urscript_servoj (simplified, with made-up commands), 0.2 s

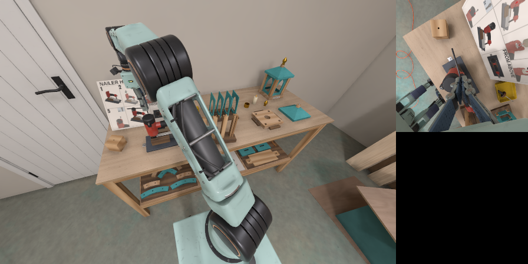R joints -27 37 -12 60 7 83 119, 590 202 234, 1 -1 -100, 97 -22 1, 3. Torso joints 282. Base. Camera -3 111 619, 66 -20 -72, -30 -96 0
servoj([-0.4650, 0.6499, -0.2146, 1.0541, 0.1222, 1.4459, 2.0736])
rq_move(250)
set_torso([0.282])
set_base([0.000, 0.000, 0.0000])

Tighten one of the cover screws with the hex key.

servoj([-0.4117, 0.6393, -0.1154, 1.0631, 0.0663, 1.4402, 1.6039])
rq_move(255)
set_base([0.000, 0.000, 0.0001])
